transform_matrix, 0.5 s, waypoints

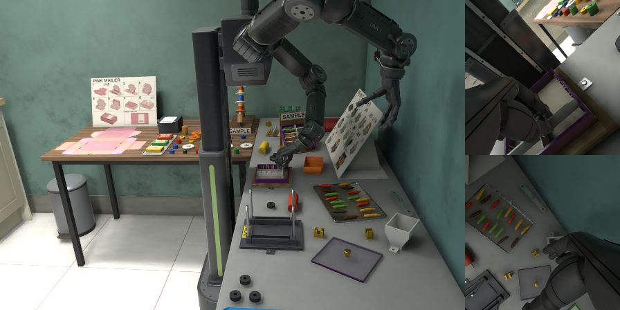R 421 -360 376, -70 -12 -71, 70 13 -71, 81, tips 13 -10 103, 18 89 104, 3 90 105, -11 90 102, -24 88 86. L 165 22 42, -14 0 -99, 99 -4 -14, 0, tips 13 -35 104, 19 -45 105, 6 -44 105, -9 -36 47, -18 -35 42. Base. Camera 178 -1492 716, -13 92 -37, 99 12 -6
right matrix: -0.175 0.697 -0.696 0.421 0.985 0.126 -0.121 -0.360 0.003 -0.706 -0.708 0.376; gripper: 0.081; thumb: 0.013 -0.010 0.103; index: 0.018 0.089 0.104; middle: 0.003 0.090 0.105; ring: -0.011 0.090 0.102; little: -0.024 0.088 0.086
left matrix: 0.036 0.989 -0.142 0.165 0.999 -0.036 0.002 0.022 -0.003 -0.142 -0.990 0.042; gripper: 0.000; thumb: 0.013 -0.035 0.104; index: 0.019 -0.045 0.105; middle: 0.006 -0.044 0.105; ring: -0.009 -0.036 0.047; little: -0.018 -0.035 0.042
base: 0.000 0.000 0.000

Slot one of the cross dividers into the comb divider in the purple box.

right matrix: -0.175 0.697 -0.696 0.421 0.985 0.125 -0.122 -0.360 0.002 -0.706 -0.708 0.376
left matrix: 0.036 0.989 -0.142 0.165 0.999 -0.036 0.002 0.022 -0.003 -0.142 -0.990 0.038; thumb: 0.017 -0.065 0.087; index: 0.016 -0.028 0.097; middle: 0.004 -0.029 0.096
